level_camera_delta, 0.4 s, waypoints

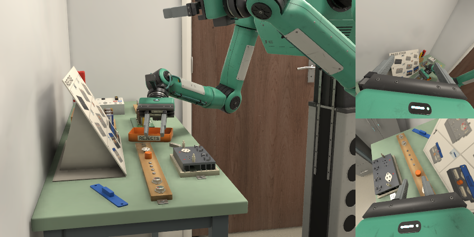R -74 308 1253, -6 65 -76, -100 0 7, 38. L 21 -44 967, -73 7 68, 66 -18 72, 110. Base. Camera 388, 0 21 98, 100 1 0

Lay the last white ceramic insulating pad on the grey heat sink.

R472524517500500500500 L500500500500500500500 B500500500
